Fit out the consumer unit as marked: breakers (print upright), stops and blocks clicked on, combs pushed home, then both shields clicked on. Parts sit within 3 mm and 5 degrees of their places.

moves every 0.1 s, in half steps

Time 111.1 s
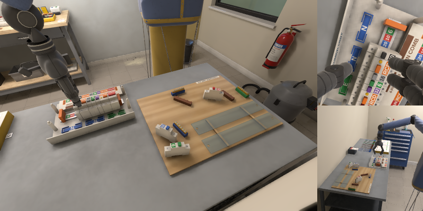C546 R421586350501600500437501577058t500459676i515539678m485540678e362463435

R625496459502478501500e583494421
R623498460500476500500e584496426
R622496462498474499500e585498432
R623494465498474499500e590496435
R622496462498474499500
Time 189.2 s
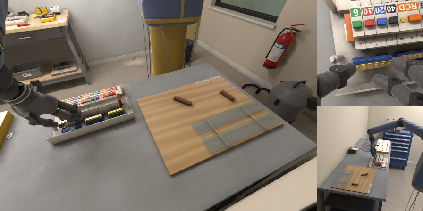C546 R407604333500596527598495519042t500465676i515544679m485515673e389473410

R502524504
R502514504
R501506503
R502504501
R503500499
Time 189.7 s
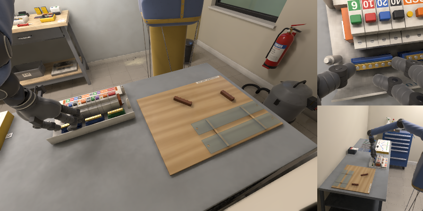C546 R407608333499596527598495519042t500465676i515544679m485515673e390476409

R501498498
R501496498497500501500
R500496500493500500500
R498496506485500497500t500521494i500467491
R499496512476500496500
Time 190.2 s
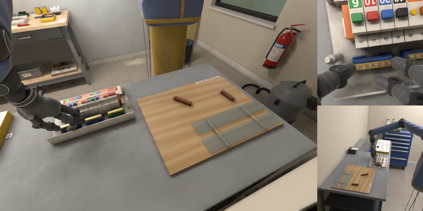C546 R406608333500598519598496519042t500465676i515544679m485515673e385475413

R498498513472500495500e422494558
R499500512472500495500
R503498509
R504500505494500498500
R503504502
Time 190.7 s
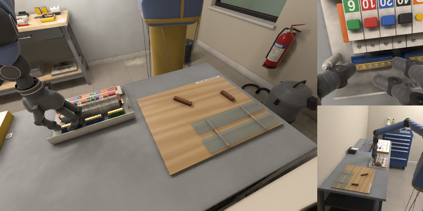C546 R407608334502600504598497520042t500465676i515544679m485515673e371474424

R502506504e494528501
R502514504e496534499
R499522504e496536499
R499526504t500524492i500472494
R499530504
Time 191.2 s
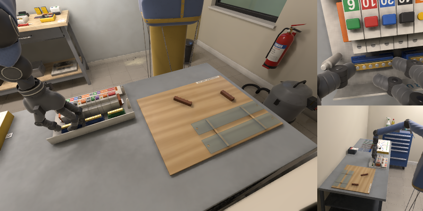C546 R407609334501600504598498520041t500466676i515544678m485515673e370478424

R501530506
hold
hold
R500512507t500512497i500485498
R500496507t500499500i500499500
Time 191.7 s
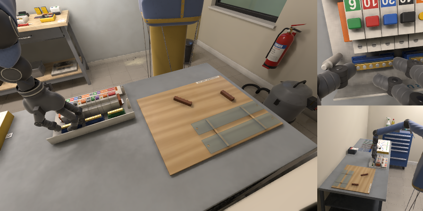C546 R407609334501600505598498521041t500467675i515545678m485515673e371478423

R503494507t500498500i500501500m500502500
Rt500497500i500502500m500503500
Rt500497500i500503500m500505500
Rt500492500i500508500m500515502
Rt500488501m500524504
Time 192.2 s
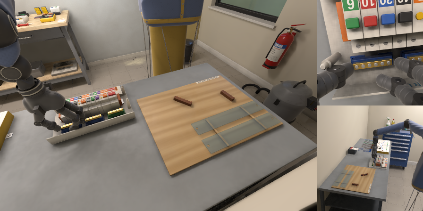C546 R407609334502600504598497521054t500461676i515551678m485524674e369478424

R498494506t500486501i500503500m500523504
R497486505t500486501i500501500m500516503
R496476507t500487500m500508501
R496466507t500489500i500499500
R498460506t500492500i500496500m500502500
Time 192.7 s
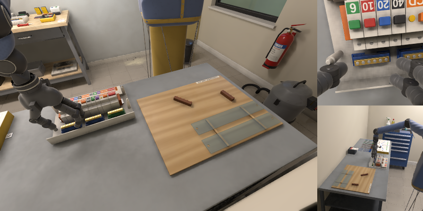C546 R407604334503600504598496521075t500451676i515551678m485544678e368476426

R498470506500504500500i500494500
Rt500495500i500495500
hold
Rt500497500m500501500
R499498504t500498500
R498490506t500499501
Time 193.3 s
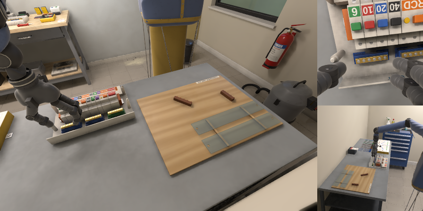C546 R407601334503600504598496520074t500449676i515546678m485545678e368474427

R498480506
Rt500500501
R501490506t500501500
Rt500503499
Rt500504499
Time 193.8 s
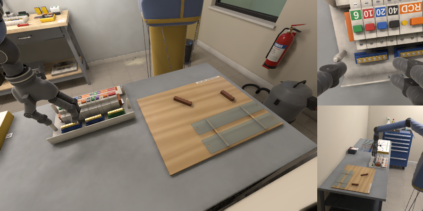C546 R407599335503600504598496519073t500450677i515546678m485546678e367473427

hold
hold
R502478504t500491500i500509500m500510500e504492498
R507458504500498500500t500485500i500515500m500515500e506478499
R522442507500490500500
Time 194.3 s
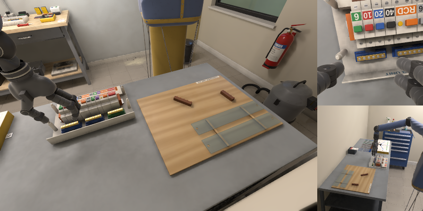C546 R407594335503600504598496521091t500442677i515556678m485555678e367471428

R542438514500480500500
R576454523500466500500
R604476532500452500500
R618492536501440498500e541482468
R618496536501434498500
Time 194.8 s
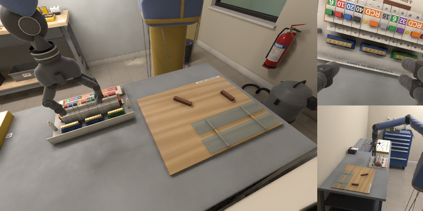C546 R431586342501600505581496559100t500438676i515561678m485560678e372463425

R616496535501430498500
R613498536501426498500
R609498535501426498500e553484464
R607498534499426497500e558480464
R604496532499426497500e556480468
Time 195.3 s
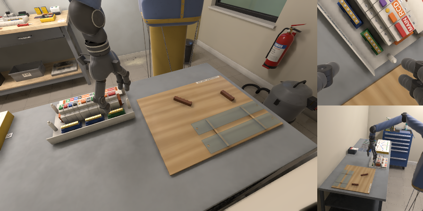C546 R461586350499600505525496597100t500438676i515561678m485560678e386458415

R602496531499426497500e558484467
R602496531499426497500e560486468
R603498533499426497500e565486469
R607498534499426497500e570488468
R612496535499426497500e575486468
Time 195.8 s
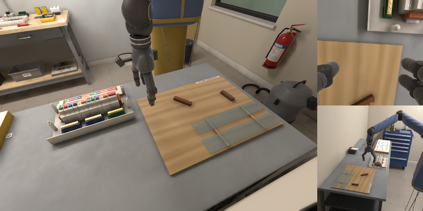C546 R489586358498600503456496590100t500438676i515561678m485560678e404452407

R613496536498428496500e578486471
R617498538497430498500e581484473
R617500538497438498500
R612504535499444497500
R589524529499458497500
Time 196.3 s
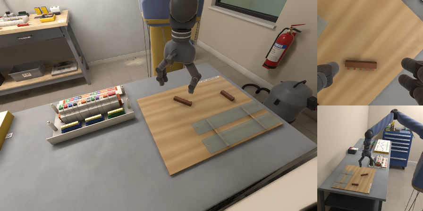C546 R519587367499600501413499550101t500438676i515561678m485560678e427448399

R560542519499472497500
R529546510499486497500
R511534505e514524490
R502518504
hold
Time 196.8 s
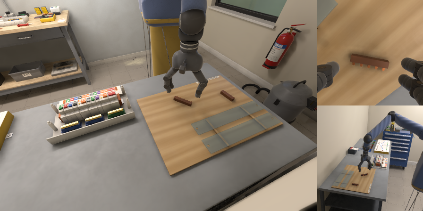C546 R525597369500600500409500542101t500438676i515561678m485560678e435453395

hold
hold
R502498501
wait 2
R500500500
hold
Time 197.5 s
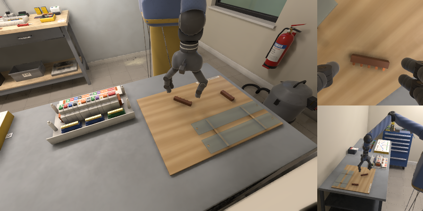C546 R524597369500600500409500542101t500438676i515561678m485560678e435453395

R501498503
hold
hold
R502508501t500504500i500499500m500498500
R502522501t500509500i500496500m500495500
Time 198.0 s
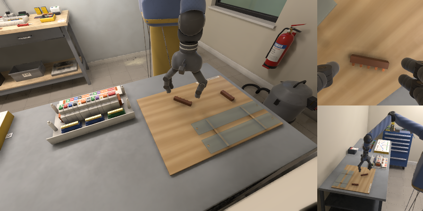C546 R524598369500600500409500542100t500438676i515561678m485560678e435454395

R502534501499500502500t500504500i500499500m500498500
R502538501t500507500i500495500m500495500
R501538503t500497500i500499500m500501500
R501534503
R502526501
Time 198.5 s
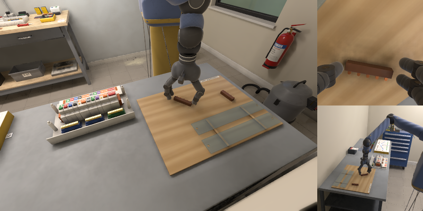C546 R524608369500600500409500542092t500443676i515557678m485557678e437461393

R502518501
R502508501
hold
hold
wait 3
R502496504
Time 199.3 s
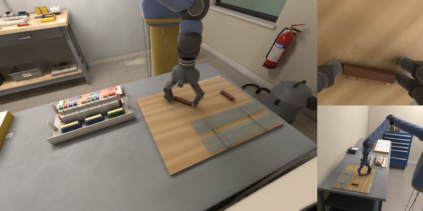C546 R524611369500600500409500542094t500441676i515557678m485558678e437463393

hold
hold
hold
Rt500508500i500492500m500491500
Rt500504500i500497500m500496500
Rt500515500i500489500m500488500
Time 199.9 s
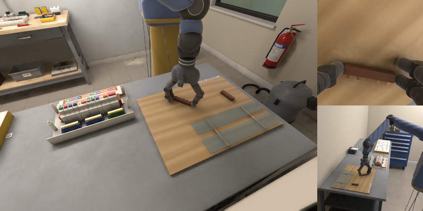C546 R524610369500600500409500542085t500445676i515553678m485553678e437463393

Rt500500501i500495500m500499500
Rt500499500i500495500
Rt500508499i500495500m500492500
Rt500524496i500485498m500482498
Rt500537492i500476495m500472496
Rt500535492i500478496m500470496
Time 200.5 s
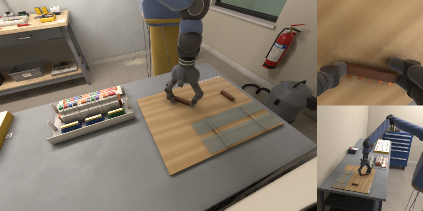C546 R524610369500600500409500542071t500453676i515536676m485556678e437463393

Rt500530493m500467496
Rt500520496i500499500m500469497
Rt500512498i500507502m500473498
Rt500506500i500513503m500478499
R503488502t500503500i500514503m500482499
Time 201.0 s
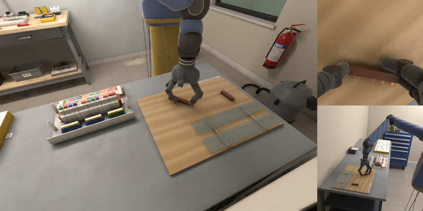C546 R524610369500600500409500542067t500455676i515530676m485559678e437463393

R503472502t500502500i500511502m500484500
R502448501t500503500i500508501m500486500e492468509
R501426503t500504500m500488500e491452513
R488412504500504500500t500507499i500501500m500485499e475446519
R468404505500512500500t500512499i500497500m500482499e453446526
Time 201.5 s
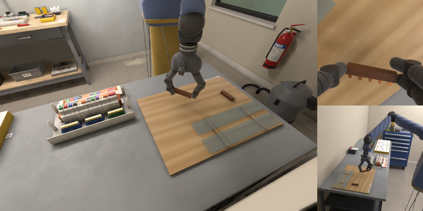C546 R523596369500600499410500543076t500450677i515541678m485555678e434453396

R437420504500524500500t500517498i500492499m500478498e428460531
R406458504502536501500t500518497i500492499e408484532
R386488505503546499500t500516498i500495499m500480499e394506535
R380498503502554501500t500513498i500501500m500483499e390516537
R378498505500558500500t500509499i500504500m500485499e392518543
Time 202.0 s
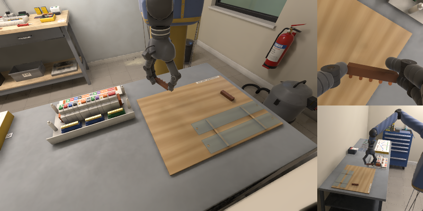C546 R498585370500600500430500572071t500452677i515534677m485556678e408448406

R380498506500562500500t500506499i500506501m500486499e395518548
R381498509502566501500t500505500i500506501m500487500e398520552
R383496505502568501500e403522555
R383496505499570502500t500509499i500501500m500484499e408522558
R381498504499570502500t500514498i500496499m500482498e410524562
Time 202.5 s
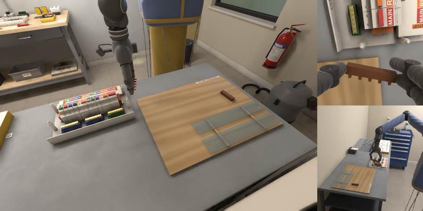C546 R465585371501600500485500599075t500450677i515541678m485555679e380453421

R380498506502570501500t500519497i500492498m500479497e416524564
R383496505502570501500i500493499m500478498e419524566
R382496507502568501500t500516498i500497500m500481498e425524568
R380498506499566502500t500511499i500502501m500483499e429526570
R380498506499562502500t500508499i500505501m500485499e433528571
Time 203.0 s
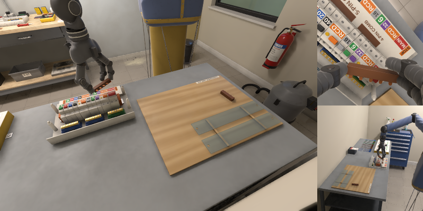C546 R432585372501600500548499588071t500452677i515534677m485556678e358458441

R380496506501558503500t500506500i500506501m500486500e440526568
R383498505502554501500t500505500i500506501m500488500e445528567
R384502504500548500500e453528562
R401518503499538502500t500509499i500500499m500484499e466526547
R432540505501526503500t500513498i500496499m500481498
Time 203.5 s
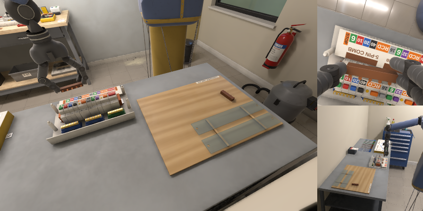C546 R401587373501600501583498556075t500450677i515541678m485555678e344465458

R464550503501514503500t500517498i500493499m500479498
R490544500499506502500
R502526501t500515498i500497500m500481499
R502508504t500512499i500501500m500483499
R502498504t500508499i500504500m500485499
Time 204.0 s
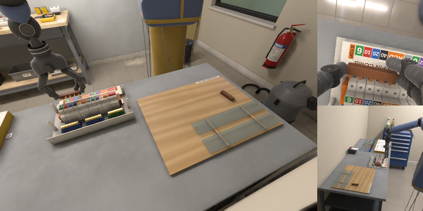C546 R396597373501600501587499550071t500452677i515535677m485555678e343470459

Rt500506499i500506500m500487499
hold
R504502501500498500500
R508512503501498498500t500511499i500498500m500483499
R509522504501498498500t500516498i500494500m500480498
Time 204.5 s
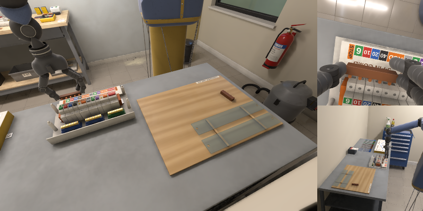C546 R396599373501600501586498551075t500450677i515540677m485555678e343471458

R505530503t500518498i500493500m500478498e502528489
R503530502t500517498m500479498e500532493
R501522503t500514498i500499500m500482499e502526494
R501514503t500510499i500504500m500484499
R502506504t500507499i500506500m500486499
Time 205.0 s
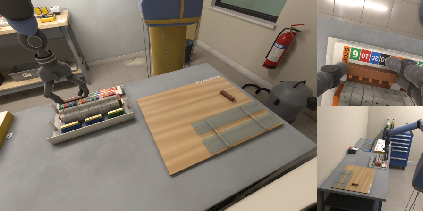C546 R397606373501600502586498551071t500452677i515535677m485555678e343476457

R503502502t500506499i500506500m500487499
Rt500505500i500505501m500488500
Rt500508499i500501500m500484499
Rt500513499i500497500m500482499
Rt500517498i500493499m500479498
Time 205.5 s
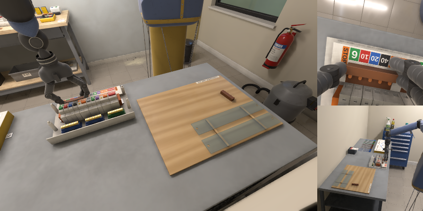C546 R397607373501600501586498551074t500451677i515539677m485555678e343476457

Rt500508500i500497500m500489500
Rt500499500i500503500m500499500
Rt500497500i500506501m500501500
Rt500496500i500507501m500503500
Rt500496500i500507500m500503500
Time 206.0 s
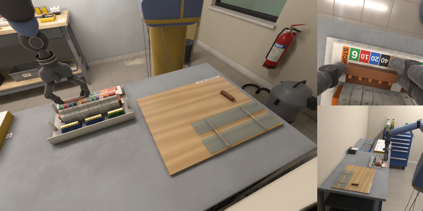C546 R397607373501600501586498551079t500448677i515542678m485557678e343476457

Rt500492500i500513500m500508500
Rt500489500i500519500m500510500
Rt500490500m500506500
Rt500494500m500501500
Rt500498500m500496500
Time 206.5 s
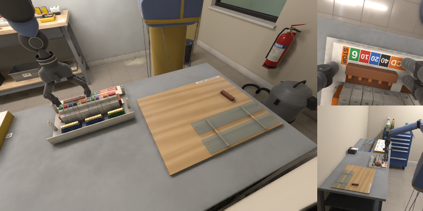C546 R397607373501600501586498551104t500436677i515561678m485565678e343476457

R500496510
R497496522
R496496531499498502500
R497496529498494503500
R500496522
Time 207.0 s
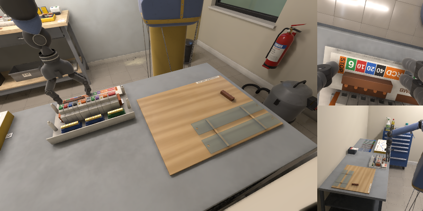C546 R396607379500600500585500553103t500436677i515561678m485562678e341477461

hold
R502498504
hold
hold
hold
Rt500505500i500495501m500497500
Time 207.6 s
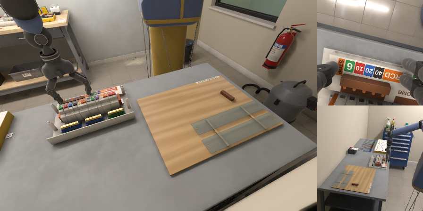C546 R396607380500600500585500553103t500436677i515561678m485562678e340477462

Rt500513500i500487501m500489500
Rt500512500i500488500m500489500
Ri500489500m500489500
Rt500504500i500489500m500489500
Rt500503500i500488500m500488500
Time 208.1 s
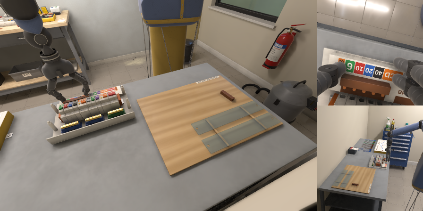C546 R396607380500600500585500553075t500449677i515545679m485547678e340477462

Rt500509500i500490500m500488500
Rt500511500m500495500
Rt500506500i500499500m500499500
Rt500508498i500492498m500492498
Rt500517495i500485496m500483496
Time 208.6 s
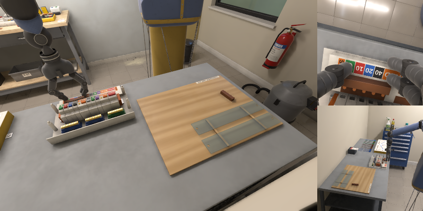C546 R396607380500600500585500553053t500460676i515535678m485537678e340477462

Rt500523493i500481495m500479495
R502496501t500498501i500505501m500503501
R505496496
R507496490
R508496484m500506501
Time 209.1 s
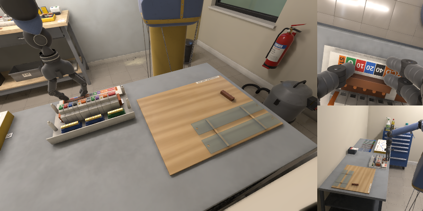C546 R396607378500600501585500553051t500463676i515536678m485535678e341477460

R512496479
R513496477
R513496477
R510496485
R506496492
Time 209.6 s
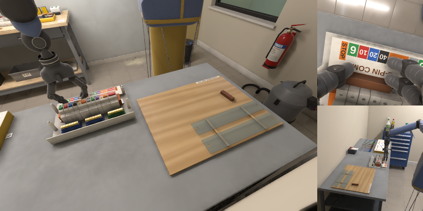C546 R399607372500600501585500553053t500462676i515537678m485537678e344476455

hold
hold
R501498506
R500498510e498498503
R499496509
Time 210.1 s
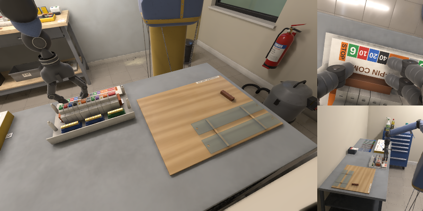C546 R398607373500600500585500553053t500462676i515537678m485537678e344476455

hold
hold
hold
R502478504t500495500i500505500m500505500
R502458504t500487500i500513500m500513500
R503432502t500486500i500514500m500514500
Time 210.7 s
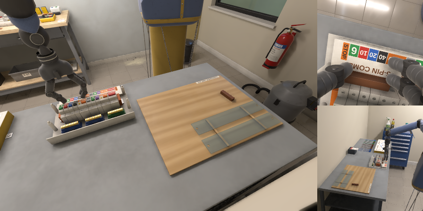C546 R398603373500600500585500553061t500457676i515541678m485541678e343475457

R511418502500498500500i500511500m500511500
R544420503500492500500e511466491
R583434503502484501500
R611460500501478503500
R623486504500476500500e549482434
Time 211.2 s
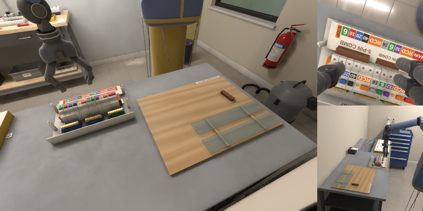C546 R413586373500600500579500562082t500447676i515551678m485551678e348467452

R626498506500472500500e554484430
R626498506500470500500e557484430
R628498507501468498500e564490427
R628496504501464498500e568490428
R628496504501462498500e575492428
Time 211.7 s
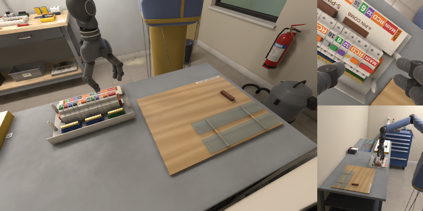C546 R447586374499600500558500582082t500447676i515551678m485551678e365461432

R626496506500462500500e579494430
R626496506498462499500e584492433
R626496506499462497500e586490437
R626498506501460498500e593494437
R626498506501460498500e595496441
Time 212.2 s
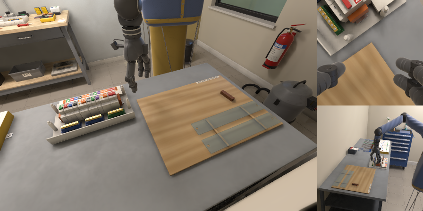C546 R481586375499600500525500597082t500447676i515551678m485551678e390458413

R629496505498460499500e600500445
R626496506498460499500e601498450
R626498506500460500500e606498453
R628496504501460498500e607498459
R626496506499462497500e606502465
